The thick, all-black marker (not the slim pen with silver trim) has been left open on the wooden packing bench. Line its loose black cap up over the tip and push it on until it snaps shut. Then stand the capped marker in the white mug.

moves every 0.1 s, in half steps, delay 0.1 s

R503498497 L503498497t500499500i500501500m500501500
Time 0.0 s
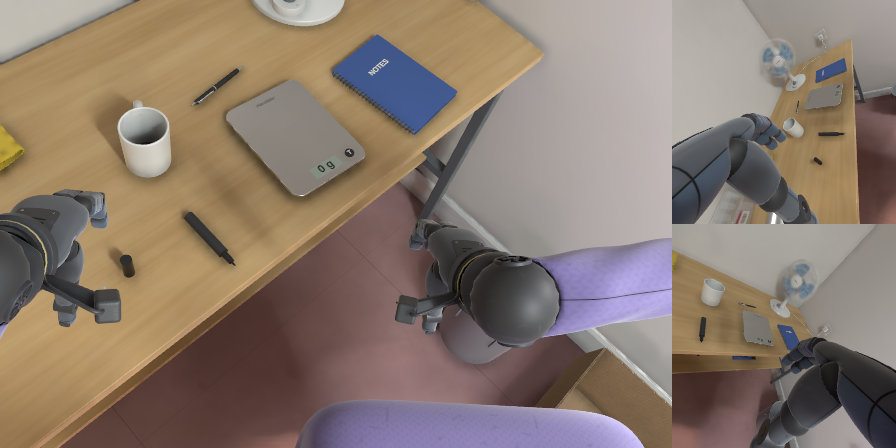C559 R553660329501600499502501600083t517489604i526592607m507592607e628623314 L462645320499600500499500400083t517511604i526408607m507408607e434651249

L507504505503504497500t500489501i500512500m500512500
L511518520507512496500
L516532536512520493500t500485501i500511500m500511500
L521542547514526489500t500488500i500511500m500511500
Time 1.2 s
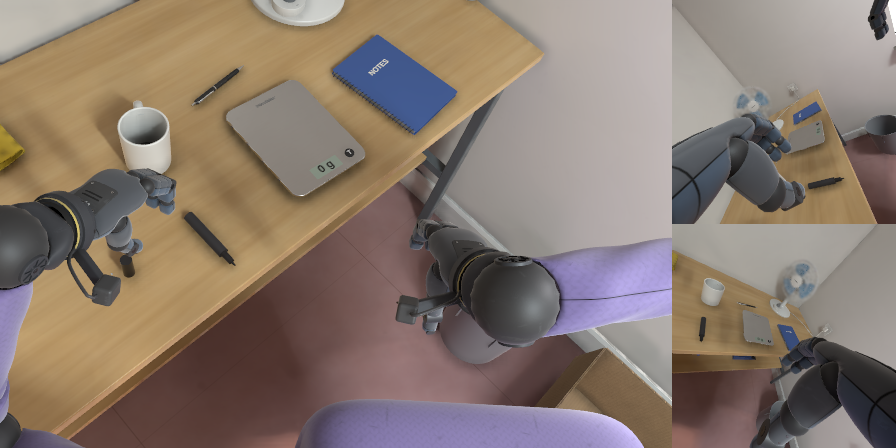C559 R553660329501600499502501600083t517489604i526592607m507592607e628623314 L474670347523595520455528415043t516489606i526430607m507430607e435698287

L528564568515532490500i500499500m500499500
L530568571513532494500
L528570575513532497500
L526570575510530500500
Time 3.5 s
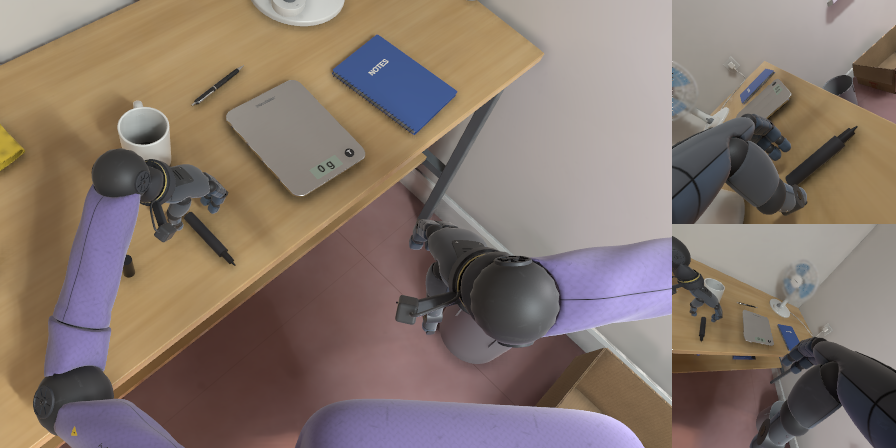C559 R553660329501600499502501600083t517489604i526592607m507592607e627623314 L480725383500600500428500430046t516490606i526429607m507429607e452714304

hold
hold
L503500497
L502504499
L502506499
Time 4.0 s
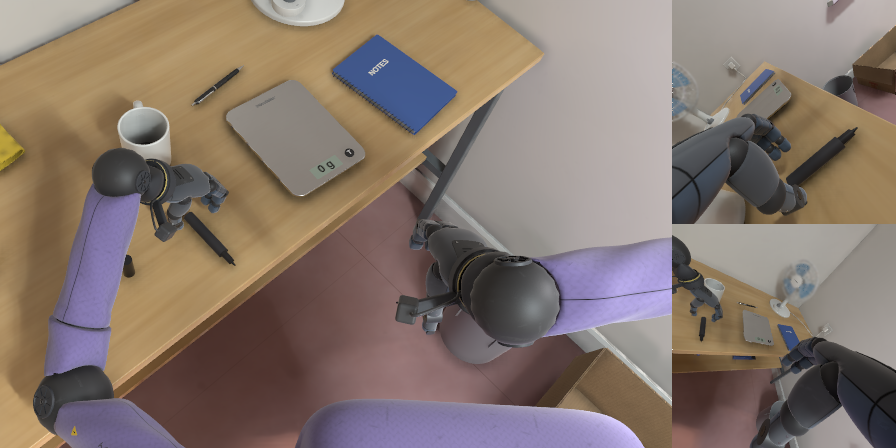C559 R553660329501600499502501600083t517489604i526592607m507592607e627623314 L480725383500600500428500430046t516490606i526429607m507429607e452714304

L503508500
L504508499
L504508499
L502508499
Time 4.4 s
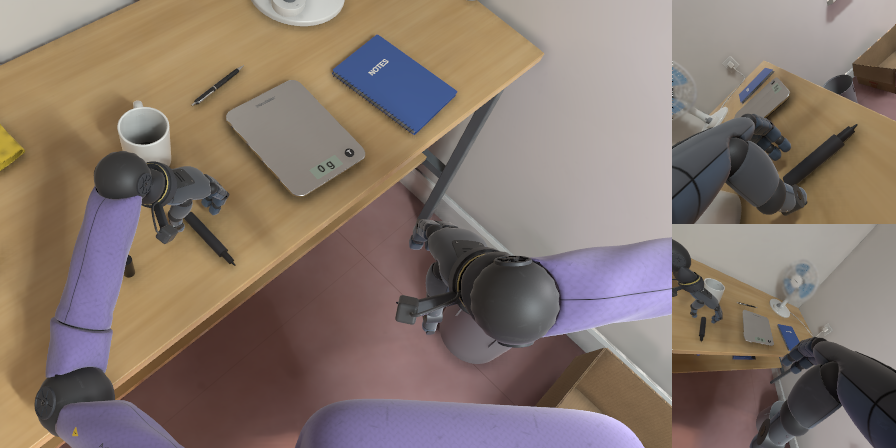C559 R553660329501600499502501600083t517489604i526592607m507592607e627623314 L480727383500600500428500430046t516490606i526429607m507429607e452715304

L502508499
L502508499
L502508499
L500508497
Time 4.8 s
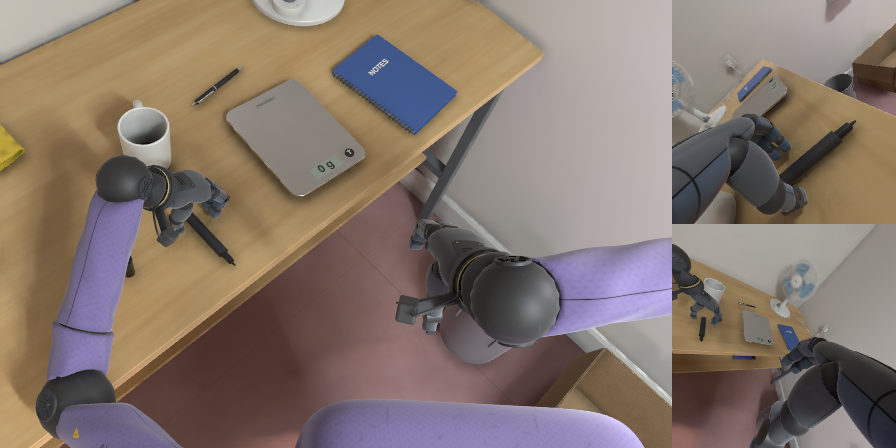C559 R553660329501600499502501600083t517489604i526592607m507592607e627623314 L480730384500600500428500430046t516490606i526429607m507429607e452716303

L502508496
L503508497
L502508499500500500500
L502508499
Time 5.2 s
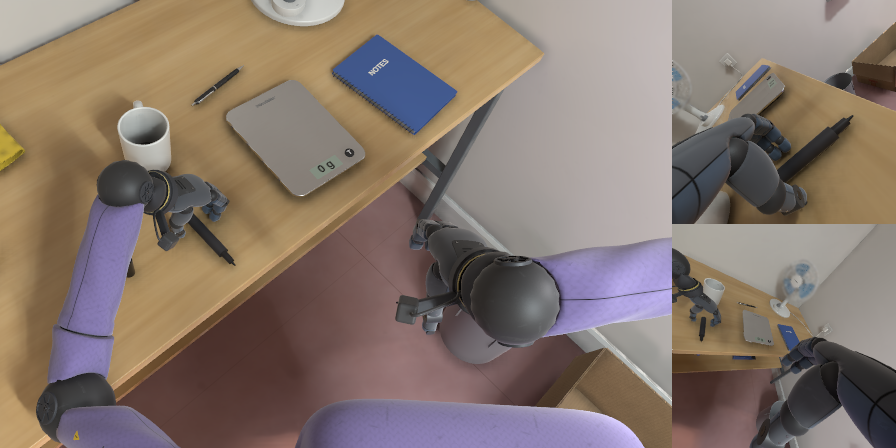C559 R553660329501600499502501600083t517489604i526592607m507592607e627622314 L480732383500600500428500430046t516491606i526429607m507429607e452717303

L502496499
hold
hold
L502496496
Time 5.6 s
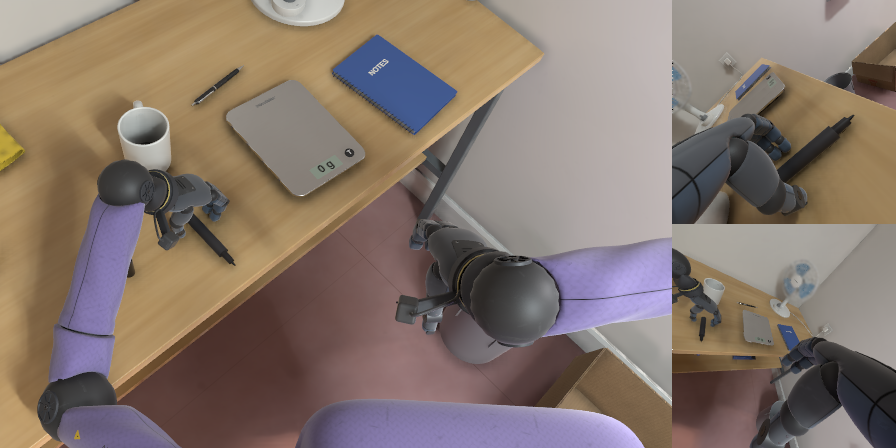C559 R553660329501600499502501600083t517489604i526592607m507592607e627623314 L480732384500600500428500430046t516491606i526429607m507429607e452717303

hold
hold
Lt500495500i500505500m500505500
hold
Li500505500m500505500
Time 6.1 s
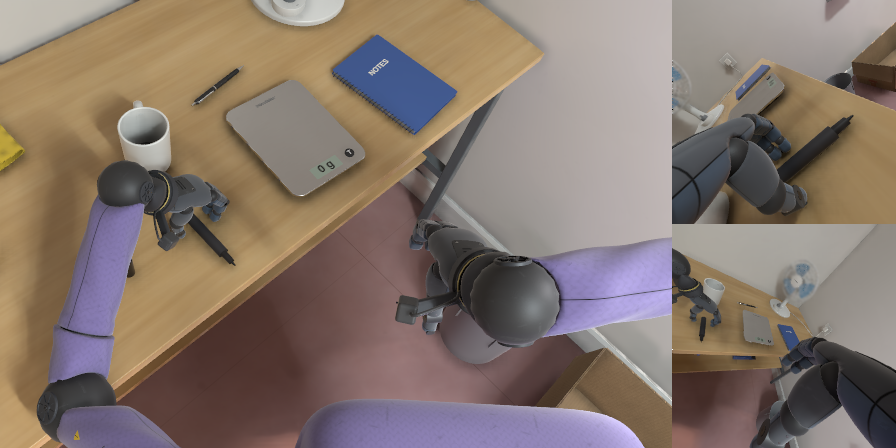C559 R553660329501600499502501600083t517489604i526592607m507592607e627623314 L480732383500600500428500430042t516489606i526431607m507431607e452717303

Lt500496500i500505500m500505500
Lt500496500i500505500m500505500
Lt500496500i500505500m500505500
Lt500496500i500505500m500505500
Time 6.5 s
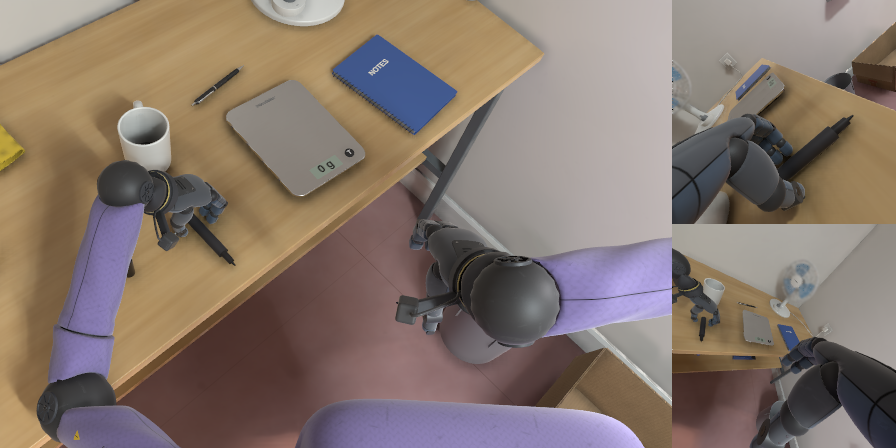C559 R553660329501600499502501600083t517489604i526592607m507592607e627623314 L480732383500600500428500430032t516485606i526438607m507438607e452716303

Lt500495500i500505500m500505500
Lt500495500i500505500m500505500
Lt500495500i500505500m500505500
Lt500494500i500505500m500505500
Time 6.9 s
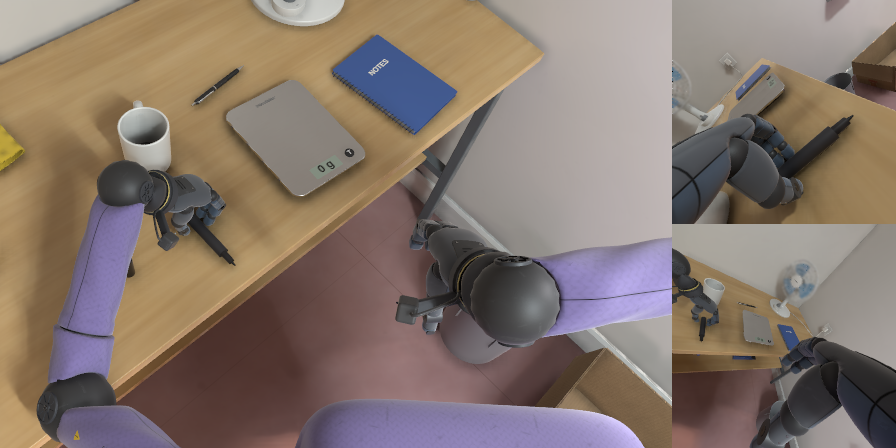C559 R553660329501600499502501600083t517489604i526592607m507592607e627623314 L480732383500600500428500430021t517480606i526444607m507444607e452716303

Lt500494500i500505500m500505500
Lt500494500i500505500m500505500
Lt500495499i500502499m500501499
Lt501488496i500506497m500503498
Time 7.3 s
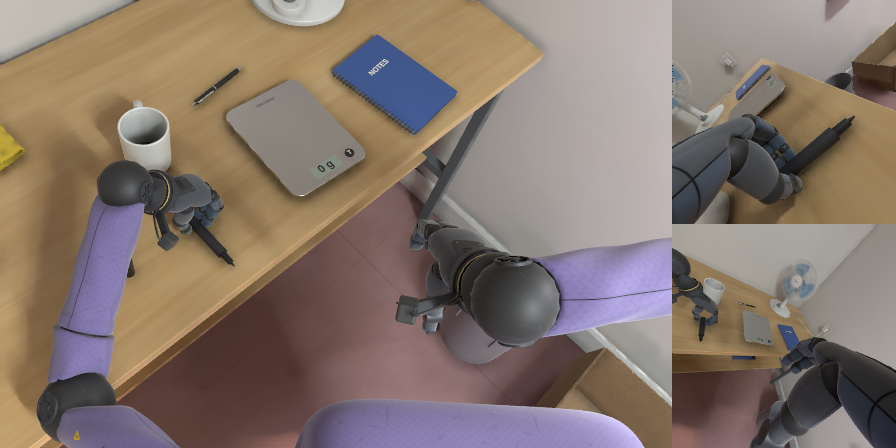C559 R553660329501600499502501600083t517489604i526592607m507592607e627623314 L480732383500600500428500430015t517478607i526448607m507448607e452716303

Lt502481494i500510495m500505497
Lt502480493i500512494m500507497
Li500513494m500508497
hold
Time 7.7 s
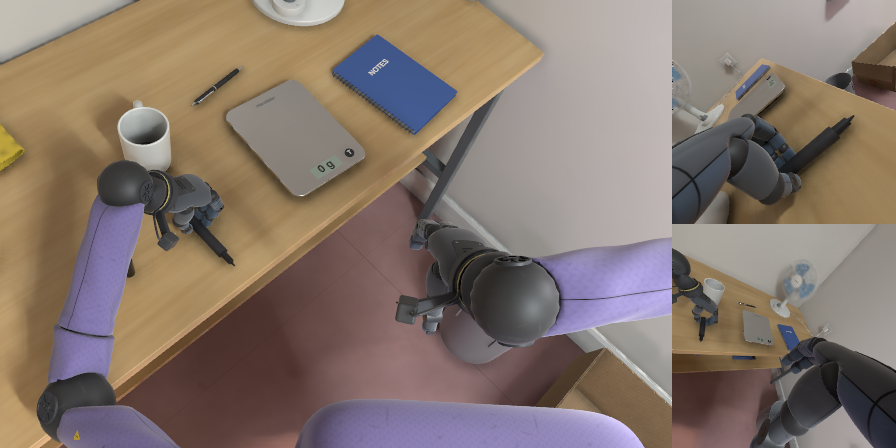C559 R553660329501600499502501600083t517489604i526592607m507592607e627623314 L480732383500600500428500430012t517476606i526448606m507448606e452716303

hold
R499500508502498509500t500510501i500489500m500489500 L502482499
R498504520501496517500t500511501i500488500m500488500 L502466499
R500508531502492524500t500513501i500489500m500489500 L504450499499500498500
R496510539504490530500t500511500i500489500m500489500 L508442501498500494500
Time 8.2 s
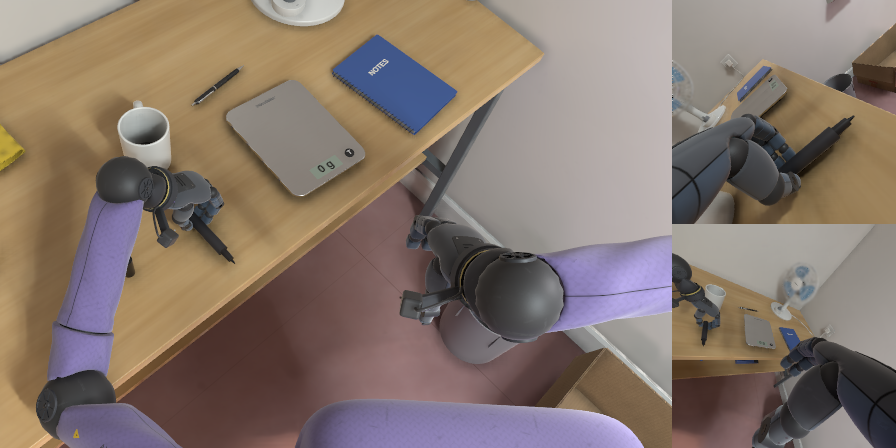C559 R552661332492600500500500600068t517498606i526582607m507582607e632626317 L480728383500600500428500430012t517476606i526448606m507448606e452714305

R494510544504490533500t500510501i500493500m500496500 L514436504494498489500
R494510544502490534500t500504500i500497500m500497500 L521440506491496486500
R494512544504490536500t500510499i500493499m500497499 L526452510490496482500
R494512544505490535500t501522496i500484497m500491499 L527466511489496478500
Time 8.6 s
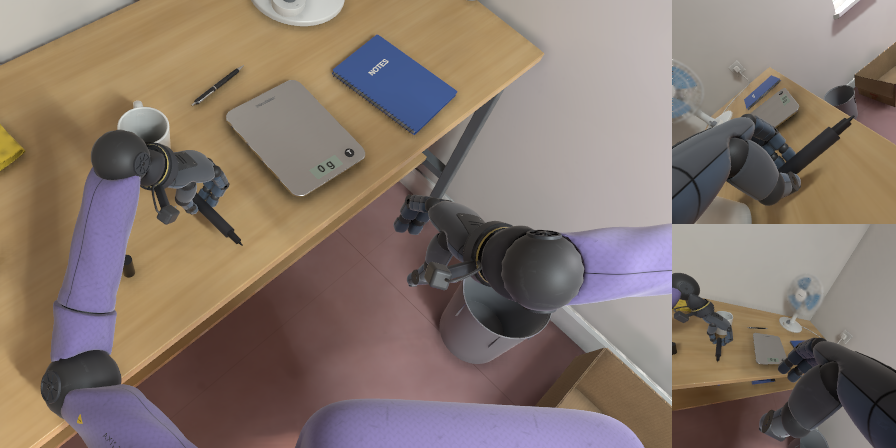C559 R549664342467595500492497600051t517508606i526575607m507575607e642635324 L484715385509599495430503429012t517476606i526448606m507448606e455710311

R494512544504492536500t500505500i500494500m500497500 L527472511489496478500
R494512544502492534500t500491501i500503501m500503501 L529474510489496478500
R494514544504490533500i500506501m500506501 L530476511489496478500
R493512545505490535500t500491500 L527478511489496480500
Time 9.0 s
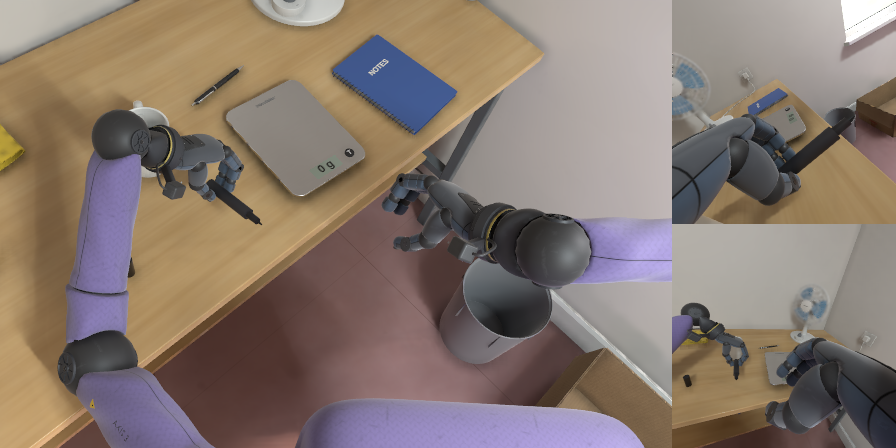C559 R547667352444583499487492599042t517513606i526571607m507571607e650648330 L490710388527596487433509426012t517476606i526448606m507448606e460708316

R493512545504490536500 L529476510489496480500
R494514544502490534500 L529476510489496478500
R493514545505490535500 L529478510489496478500
R493514545505490535500 L527478511489496478500
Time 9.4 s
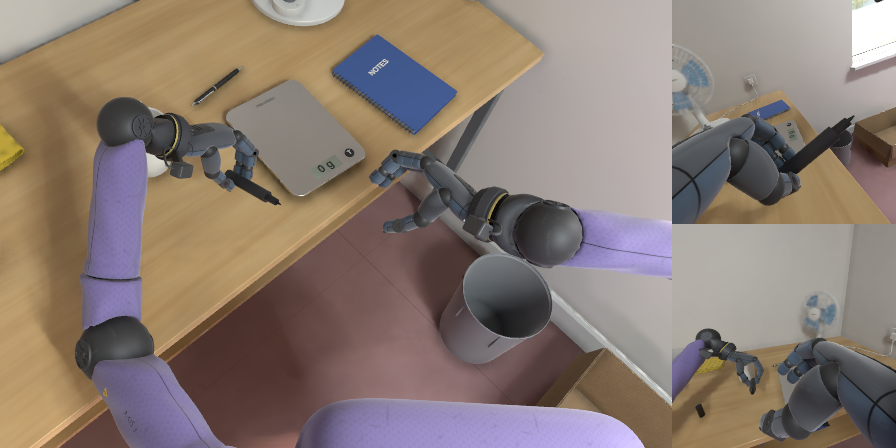C559 R544670362424565496482485597049t517508606i526573607m507573607e656663333 L496705390542588480437513424012t517476606i526448606m507448606e464707320

R493514545502490534500 L527476511489496478500
R493514545504492536500e502570506 L529476510491494479500
R493514545504492536500e494568505 L529478510489494480500
R492514543502490534500 L529478510488496479500
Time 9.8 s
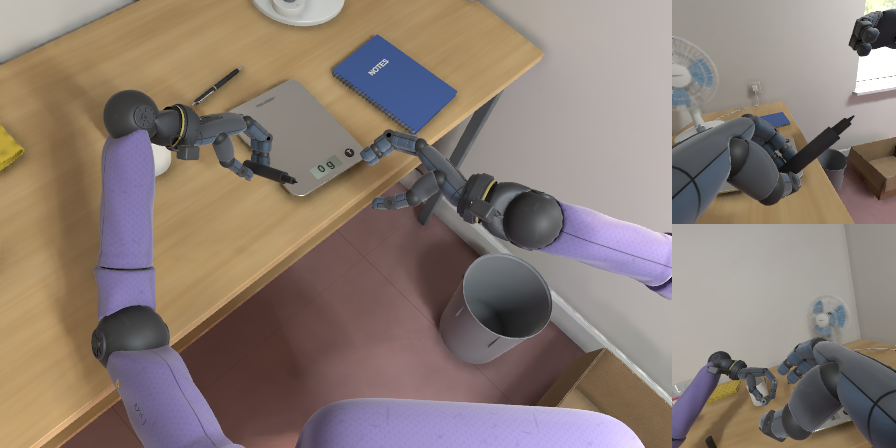C559 R541673372410543492480477595050t517508606i526573607m507573607e656678335 L503700393557578475442517420012t517476606i526448606m507448606e468707323

R490514545504490533500 L529478510489496478500
R490514545505490535500 L529478510489496478500
R490514545504490536500 L529478510489496478500
R490514545504492536500 L530478509489496478500
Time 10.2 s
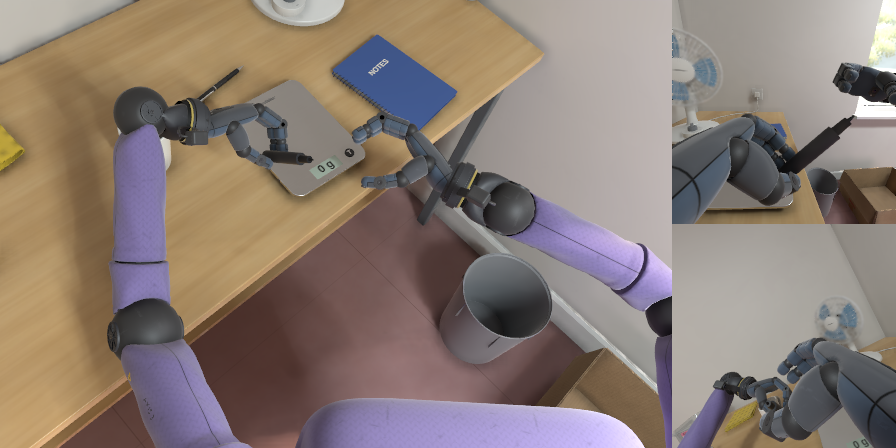C559 R539677382403519485479470593050t517508606i526573607m507573607e650690335 L509696396570565471448519417012t517476606i526448606m507448606e473707326

R490516545504492536500 L528478508491496479500
R489516543502490534500 L528480508489496480500
R489512540504490533500 L525482508490496482500
R491510536504492530500 L522484505493496485500
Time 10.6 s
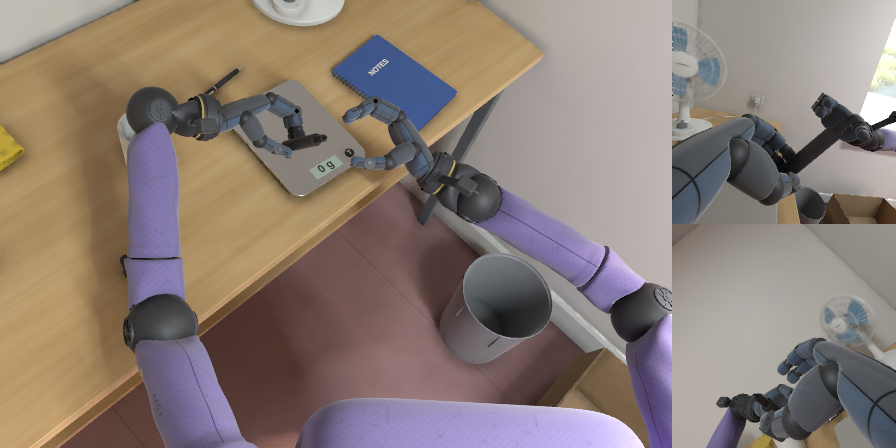C559 R536680393403494478482463591050t517508606i526573607m507573607e638693336 L515691399580551468453520414012t517476606i526448606m507448606e477708328

R493508529502494524500 L517488502493498488500
R497504518501496517500 L514490501495498491500
R499502506502498509500 L508492501
R502498499
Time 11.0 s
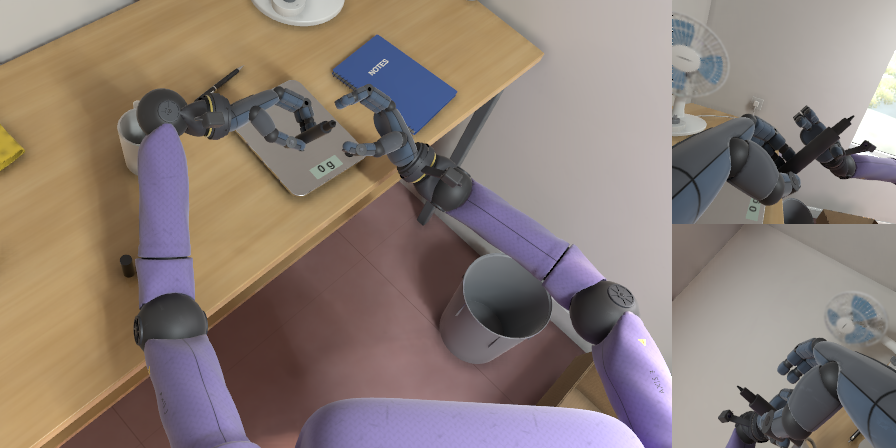C559 R534682399406479473484458589050t517508606i526573607m507573607e626695336 L519689400585542468457520412012t517476606i526448606m507448606e479709328

hold
hold
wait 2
R505494493
R504492492
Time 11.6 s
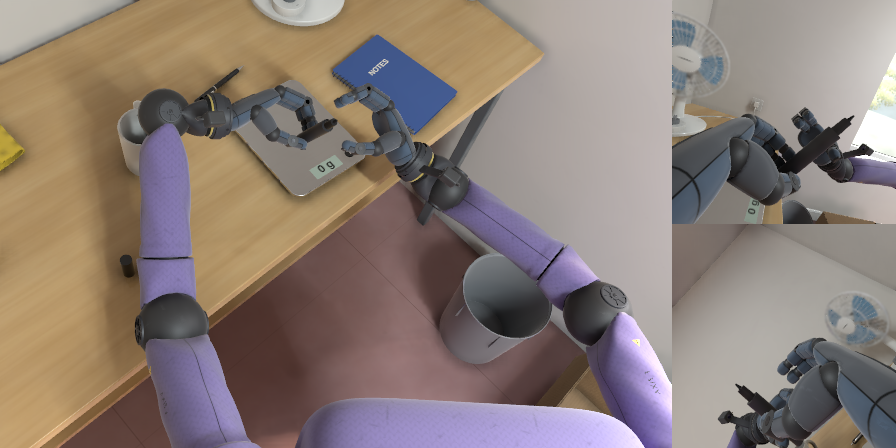C559 R534682399406479473484458589050t517508606i526573607m507573607e627695336 L519689400585542468457520412012t517476606i526448606m507448606e479709328

L502496496
hold
hold
R502498496t500502500i500499500m500499500
R485498491498500501500t500506500i500495500m500495500
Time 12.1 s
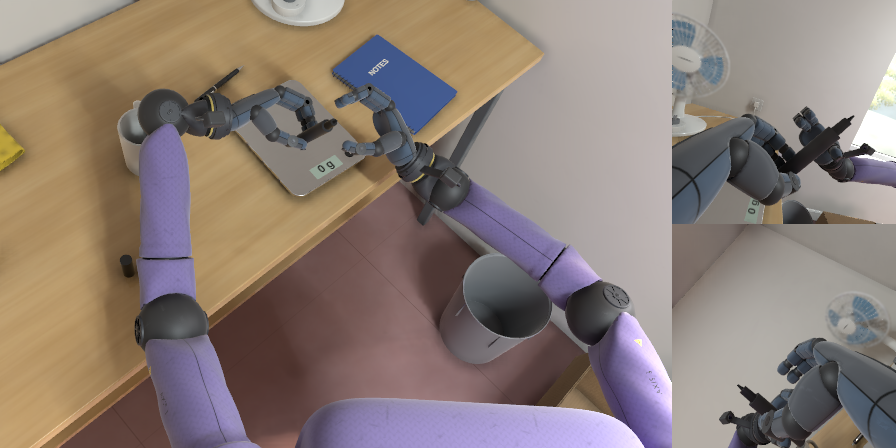C559 R534681398406479473484458589049t517508605i526573607m507573607e627695336 L519689400585542468457520412012t517476606i526448606m507448606e479709328

R467498486497498500500
R459498482497498500500t500505500i500495500m500495500
R466498484497500500500t500504500i500495500m500495500
R481498490t500504500i500495500m500495500
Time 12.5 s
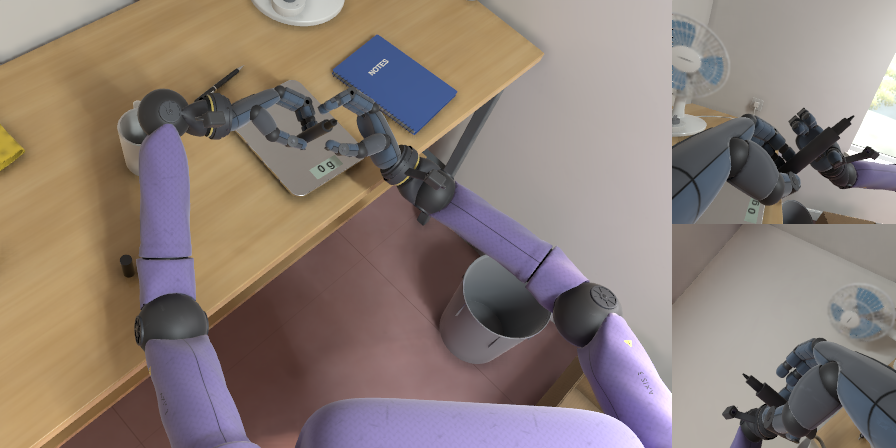C559 R526682396406478473483460590037t517514606i526567607m507567607e621695335 L518689400585542468457520412012t517476606i526448606m507448606e479709328

Ri500495500m500495500
Rt500504500i500494500m500494500
Rt500504500i500494500m500494500
Rt500504500i500494500m500494500
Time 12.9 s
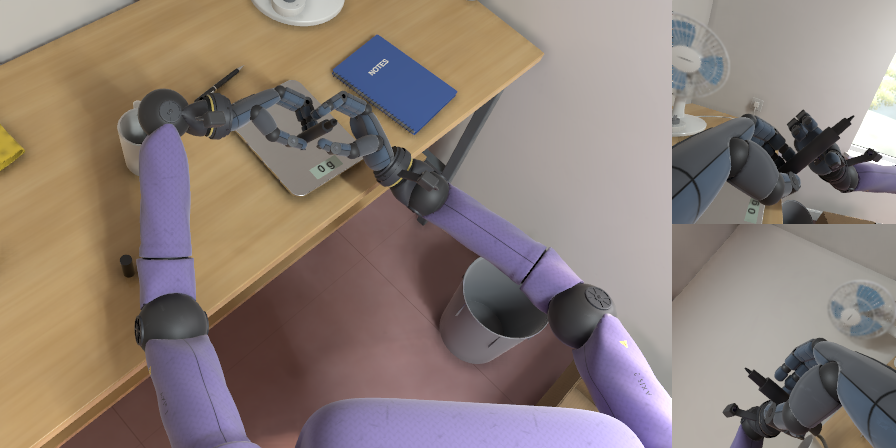C559 R525682396406478473483460590026t517518606i526560607m507560607e620695335 L519689400585543468457520412012t517476606i526448606m507448606e479709328

Rt500504500i500494500m500494500
Rt500504500i500494500m500494500
Rt500504500i500494500m500494500
Rt500505500i500494500m500494500
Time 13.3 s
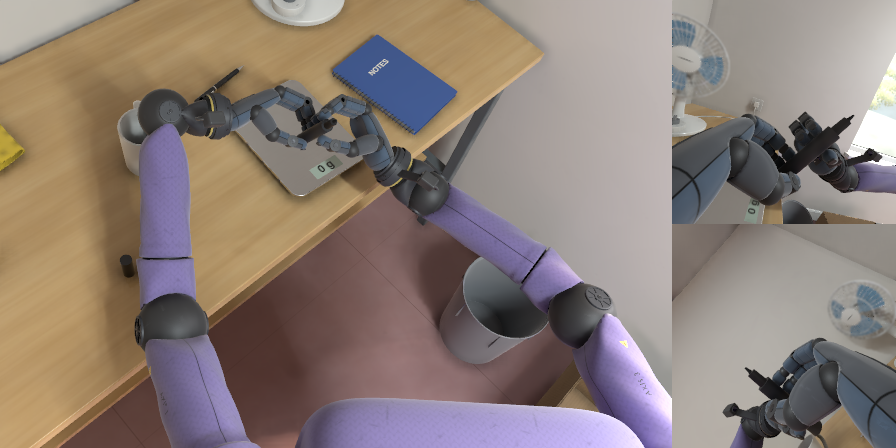C559 R525682396406478473483460590016t517522606i526553607m507553607e620695335 L519689400585542468457520412012t517476605i526448606m507448606e479709328

Rt500501499i500499499m500499499
Rt500508498i500495497m500498498
Rt501515496i500491496m500496498
Rt501518495i500488495m500494498
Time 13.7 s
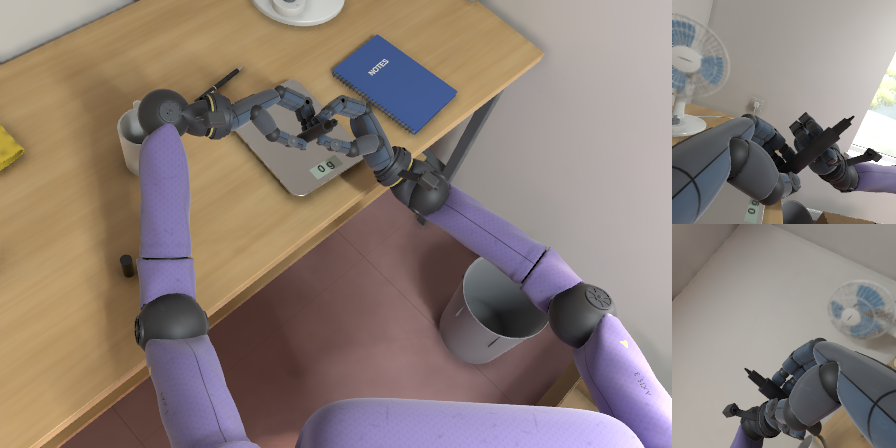C559 R525682396406478473483460590013t517523605i526552606m507552606e620695335 L519689400585542468457520412012t517476605i526448606m507448606e479709328

Rm500494498
Rt501518494i500487494m500493497
hold
Rt502521493i500486493m500492497 Lt501486496i500510496m500506498
Rt503525491i500482491m500490496 Lt500495499i500503499m500502499
Rt503526490 Lt500501500i500499500m500499500
Rt503527490i500481491m500489496 Lt500503500i500497500m500497500
Lt500504500i500495500m500495500
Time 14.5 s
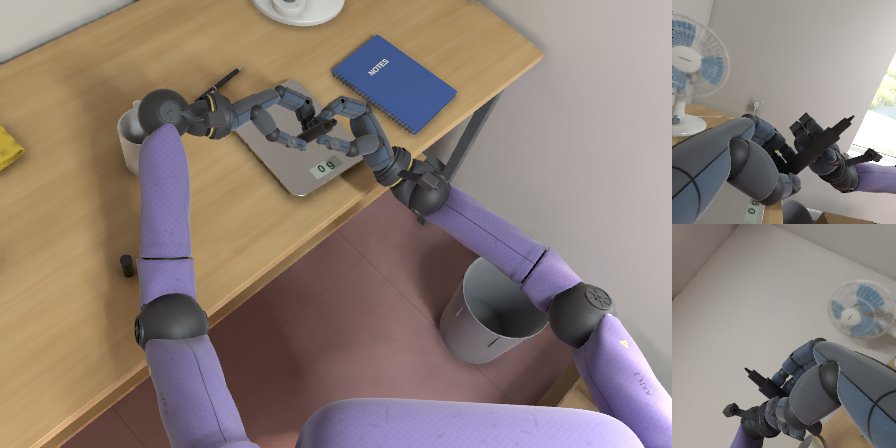C559 R525682396406478473483460590012t517524605i526551606m507551606e620695335 L519689400585542468457520412016t516478606i526446607m507446607e479709328

Lt500516500i500482500m500482500
Li500483500m500483500
Lt500510500
hold
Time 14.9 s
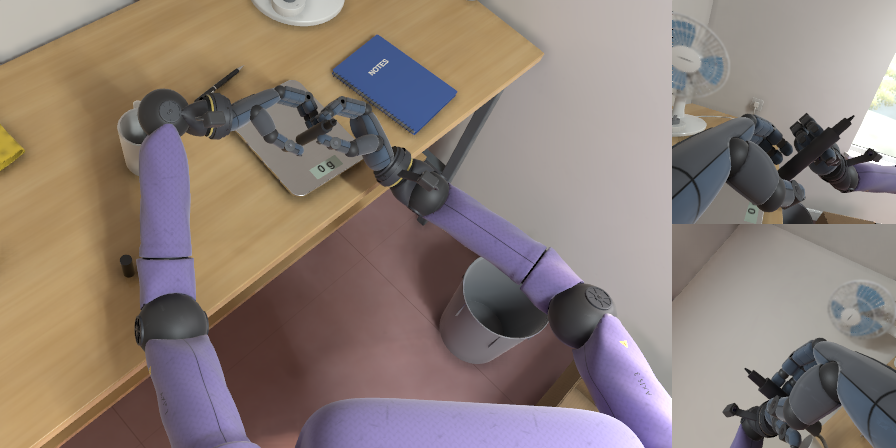C559 R525682396406478473483460590011t517524606i526551607m507551607e620695335 L519689400585542468457520412045t516491606i526430607m507430607e479709328

hold
Lt500499500
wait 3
L499496498
L484488503
L467480507501500502500
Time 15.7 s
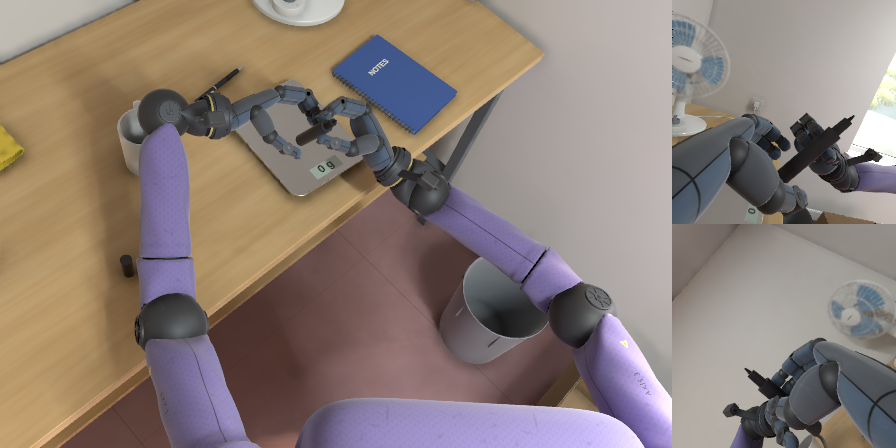C559 R525682396406478473483460590011t517524606i526551607m507551607e620695335 L518689400585542468457520412048t516492606i526428607m507428607e478708329

L444478502504500507500
L430480493507500515500
L430492475509500524500
L439506457513502531500
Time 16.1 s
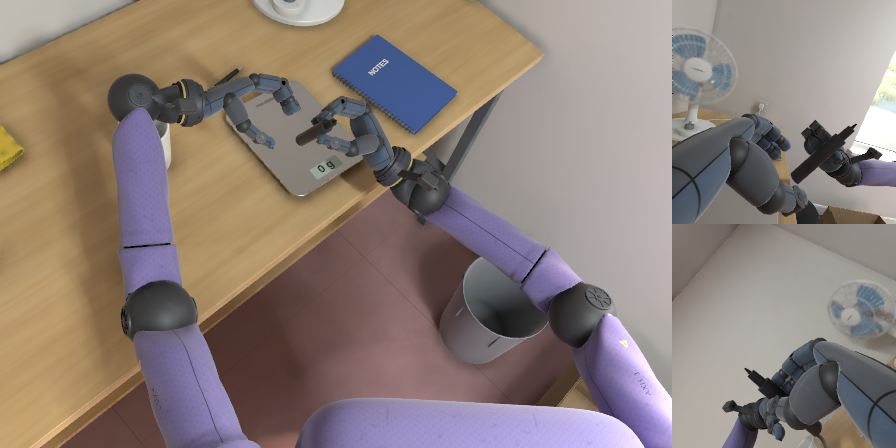C559 R525682396406478473483460590011t517524606i526551607m507551607e620695335 L504685400581550470455520413048t516492606i526428607m507428607e472700328

L444514451512502534500
R502496496 L446514451512500534500
R499496496499500496500 L449514451514500533500
R496496498498502491500 L448514450514502533500
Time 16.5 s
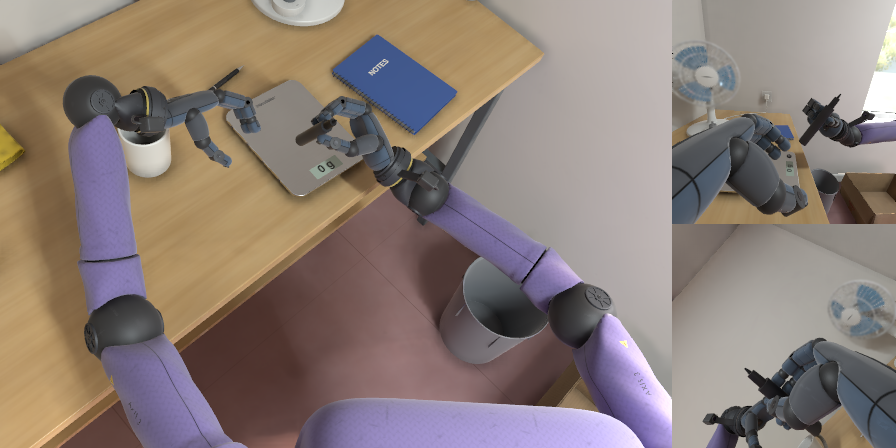C559 R525682396406478473483460590011t517524606i526551607m507551607e620695335 L491690390565572475450516415048t516492606i526428607m507428607e461703320

R493496501496502485500 L448514450514502533500
R490496500495502481500t503527489i500482490m500489495 L448514450514502533500
R488494502495504478500 L448514450512502534500
R487496503494504477500 L448514450511500532500
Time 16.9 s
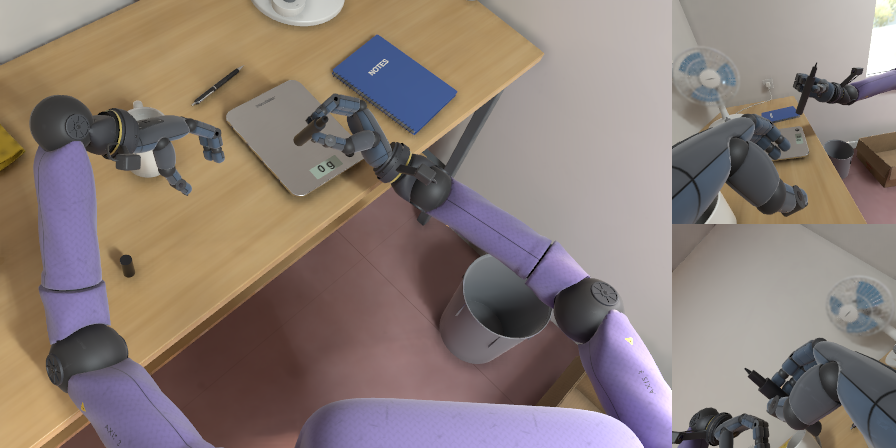C559 R522682397404489475480466592011t517524605i526551607m507551607e622690336 L479694380545588483446511417048t516492606i526428607m507428607e452705311

R487494503494502477500 L448516450513500531500
R486494501495502478500 L449518451514502533500
R487496500495504481500 L448526450514502533500
R490496500494504484500 L449534451513500531500
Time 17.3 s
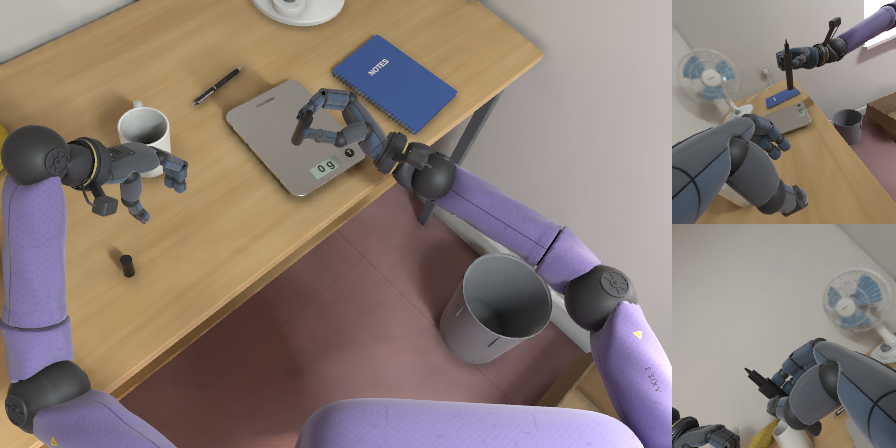C559 R519682398403505477477473593011t517524605i526551607m507551607e621681337 L466699369521597492443506418048t516492606i526428607m507428607e443706297

R492496499496502485500 L456550456510500528500
R496496498498502488500 L465562464509500524500
L479558478504500515500
L494544489
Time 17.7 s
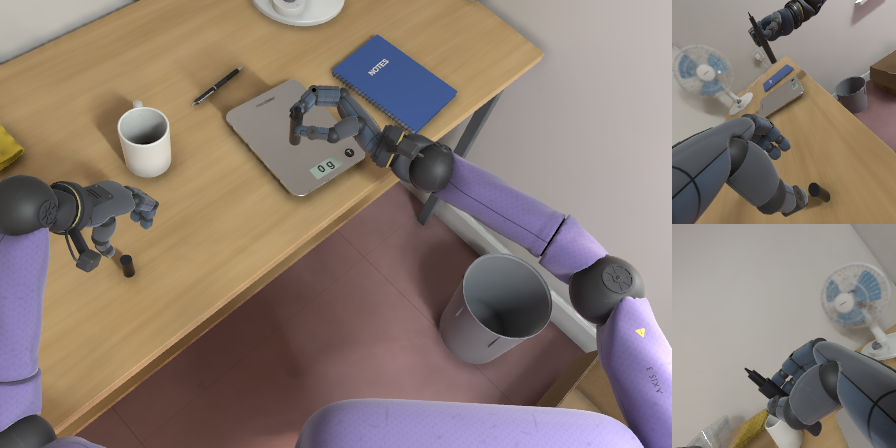C559 R517682399403514479476478595011t517524605i526551607m507551607e619676336 L457711361501600500443501418048t516492606i526428607m507428607e439710283

R503496497 L502524496501500502500
hold
hold
L500496497
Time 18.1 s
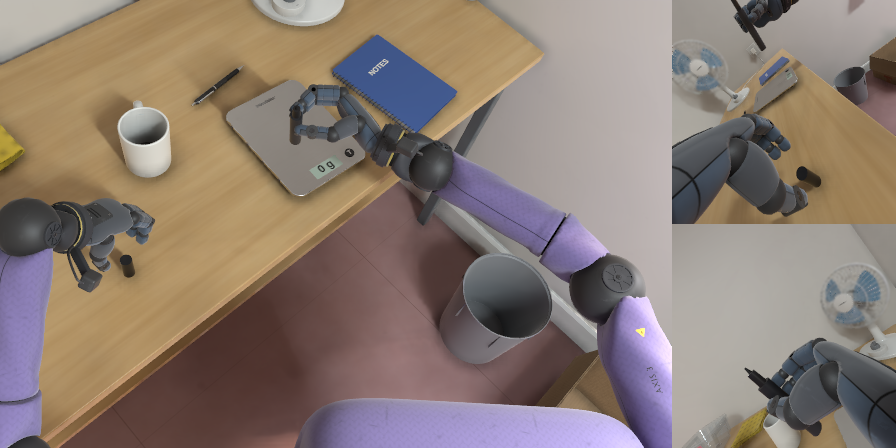C559 R517682399403514479476478595011t517524605i526551607m507551607e619676336 L456716361500600501443501418048t516492606i526428607m507428607e439712282

R503500495 L502500499t500496500i500505500m500505500
R497506487497498503500 L504520499
R493512479494496502500 L507540499497500500500i500505500m500505500
R489520471491496502500 L506546501t500496500i500505500m500505500
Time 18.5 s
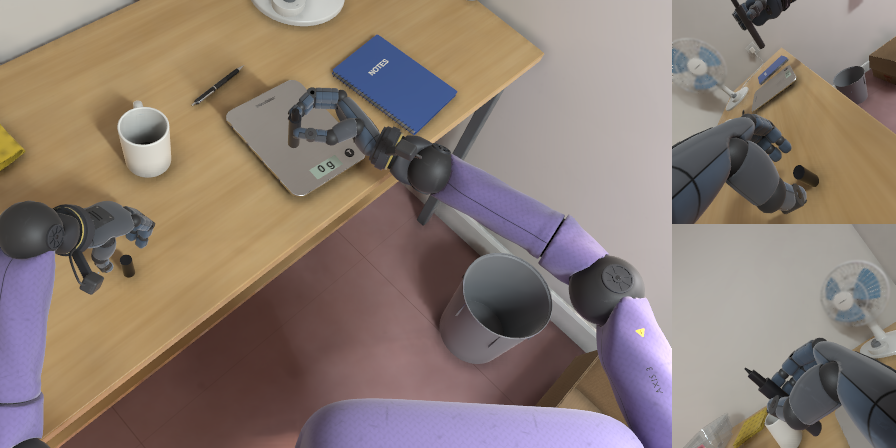C559 R516684397403513477475480595011t517524605i526551607m507551607e619677337 L457721361500600500443500418041t516488606i526432607m507432607e440714281

R486526467490494503500 L504542499t500496500i500505500m500505500
R484530464490494503500 L503524497t500496500i500505500m500505500
R482530460490494503500 Lt500496500i500505500m500505500
R484530462490494503500 Lt500495500i500505500m500505500
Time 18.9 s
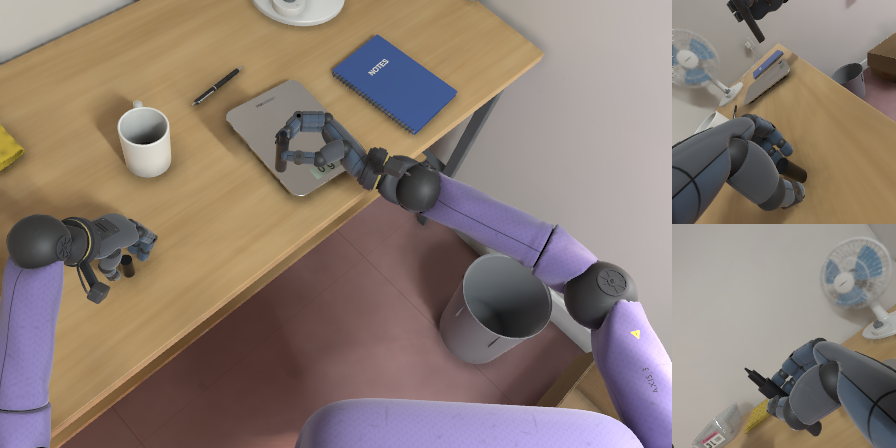C559 R512691390404508472471487595011t517524605i526551607m507551607e620683337 L457727361501600499443500418030t517484606i526438607m507438607e441717279

R484532462488494502500 Lt500495500i500505500m500505500
R482534463488494502500 Lt500495500i500505500m500505500
R484534464490494503500 Lt500494500i500505500m500505500
R486536467491494505500 Lt500495500i500505500m500505500
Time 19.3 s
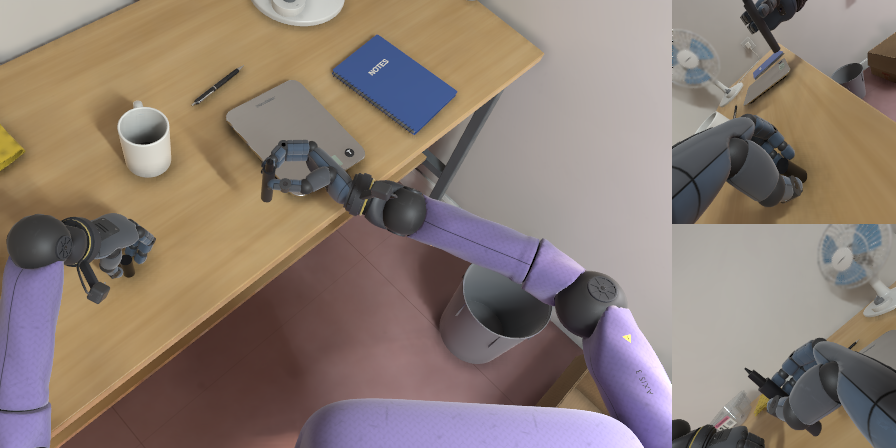C559 R508699382406504467467494594011t517524605i526551607m507551607e619689336 L457727361500600499443500418018t517478606i526444607m507444607e441717279

R489538471493496504500 Lt500495500i500505500m500505500
R490542475493496501500 Lt500494500i500505500m500505500
R489544478493496501500 Lt500499500i500500499m500505500
R496542485 Li500499500m500506500
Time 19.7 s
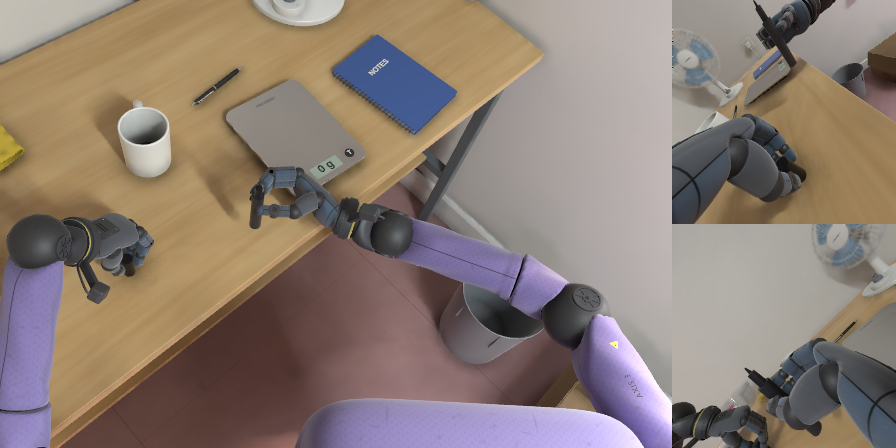C559 R505708377407501464464500593011t517524605i526551607m507551607e617696334 L457727361500600499443500418011t516475607i526449607m507449607e441717279

R500538490498500501500 Lt501499499
R501530494
R501522494 Lm500506499
R502510496 Lt501496499i500502499m500502499
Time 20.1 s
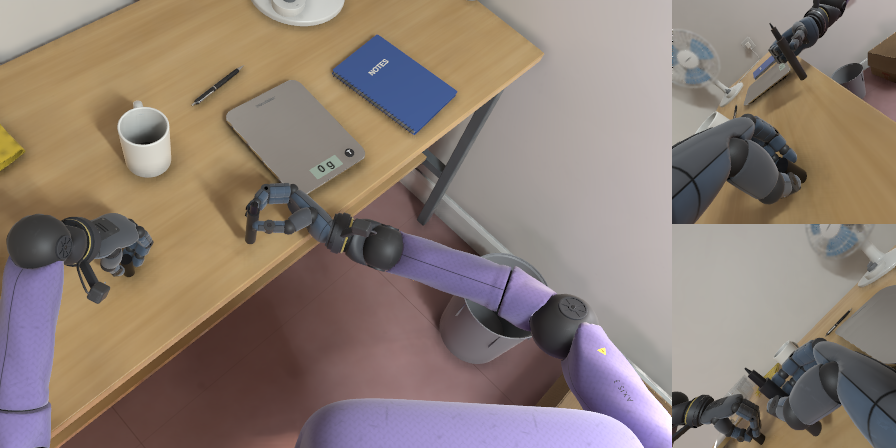C559 R504716376407500464464500593011t517524605i526551607m507551607e615700332 L457727361500600499443500418011t516476606i526449607m507449607e441717279

Lt501486496i500509496m500505497
Lt503476492i500515493m500509496
Lt504471488i500519490m500511495
R503498497 Lt504476491i500516492m500509496
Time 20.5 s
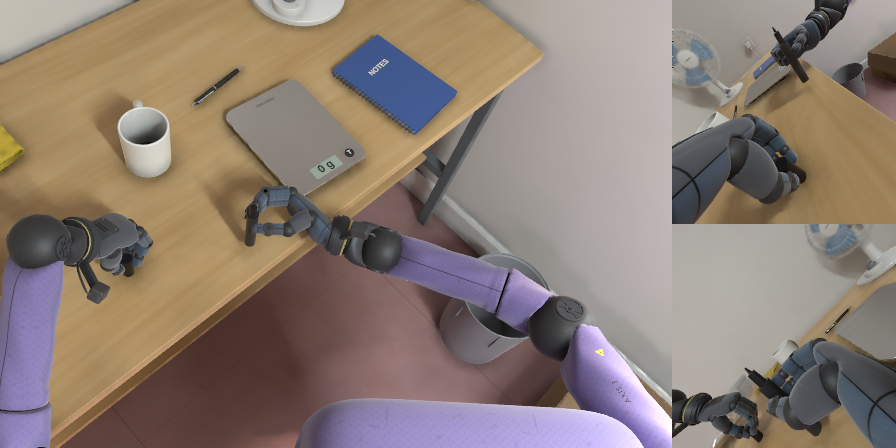C559 R504716376407500464464500593011t517524605i526551607m507551607e615701332 L457727361500600499443500418007t516474605i526451606m507451606e441717279

R503502497 Lt503480493i500513494m500507497
R503506497
R502506496
R502506496
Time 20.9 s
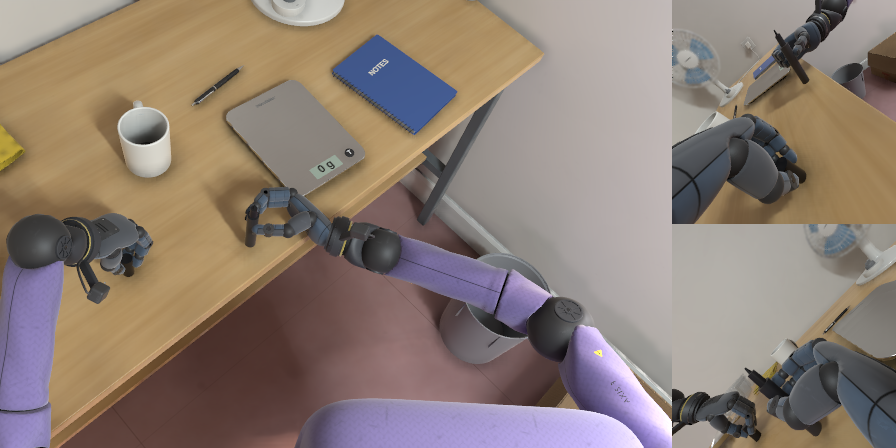C559 R504718376407500464464500593011t517524605i526551607m507551607e614701332 L457727361500600499443500418008t515474606i526451607m507451607e441717279

R502506496
R503506497
R503504497
R502502496
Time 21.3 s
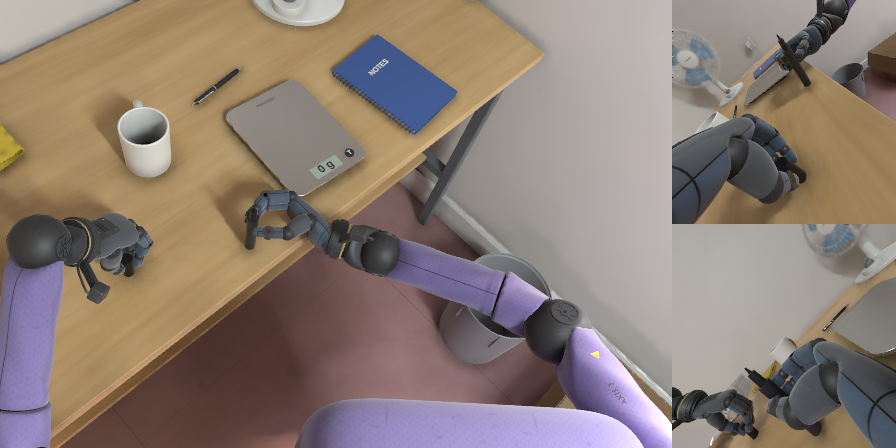C559 R505720376407500464464500593011t517524605i526551607m507551607e614702331 L457727361500600499443500418008t515474606i526451607m507451607e441717279

hold
R502500496
R502500496
R503500495
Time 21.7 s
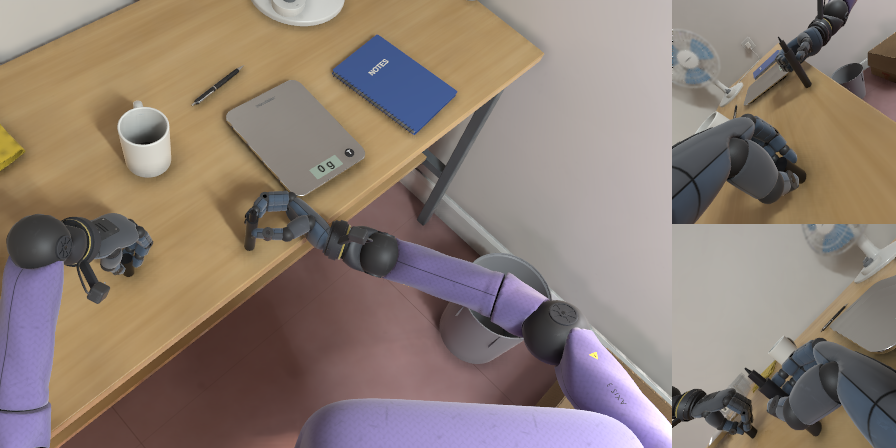C559 R504721376407500464464500593011t517524605i526551607m507551607e613702331 L457727361500600499443500418008t515474606i526451607m507451607e441717279

R503500497
R503502497
R502500496
R503500497
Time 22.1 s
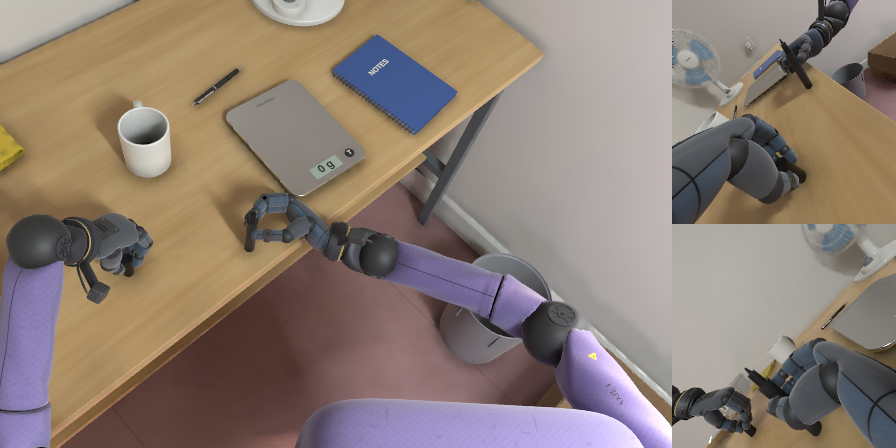C559 R504721376407500464464500593011t517524605i526551607m507551607e613703331 L457727361500600499443500418008t515474606i526451607m507451607e441717279

R503502497 Lt504480493
R503496497
hold
hold
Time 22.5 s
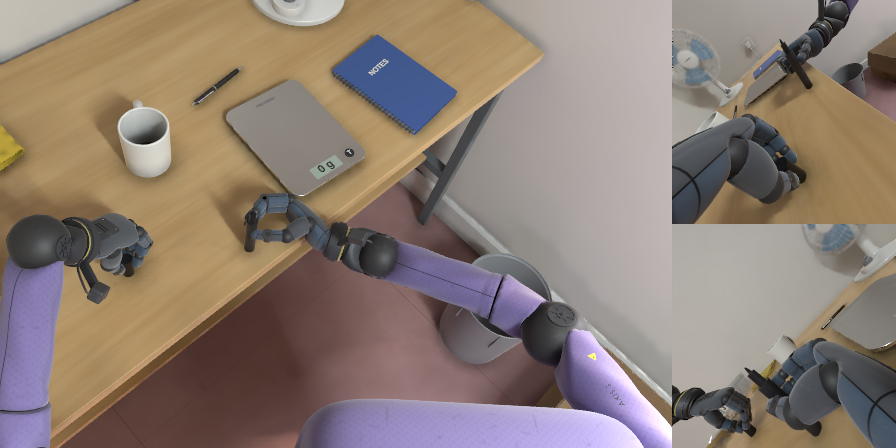C559 R504721376407500464464500593011t518524605i526551607m507551607e613703331 L457727361500600499443500418008t516474606i526451607m507451607e441717279

hold
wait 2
L504472499
L510448500
L526430507498496501500
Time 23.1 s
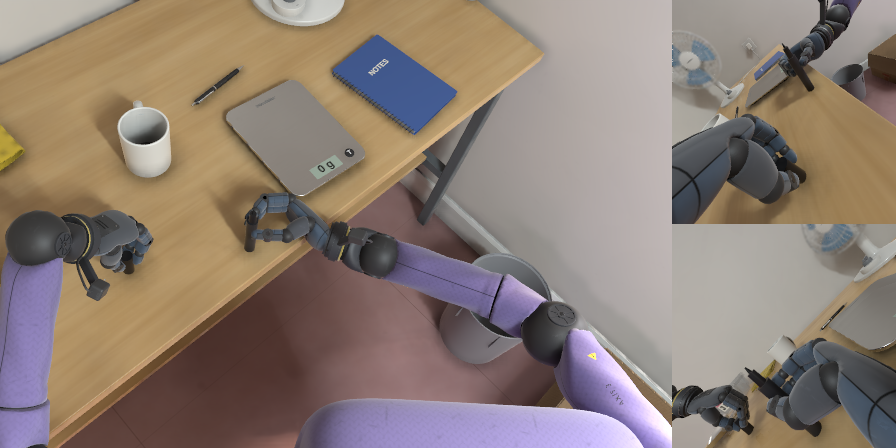C559 R504721376407500464464500593011t517524605i526551607m507551607e613703331 L458722361500600499443500418008t516474606i526451607m507451607e440714281

L547424513497494503500
L566428521497492503500
L579442526495490504500
L585448528495488504500
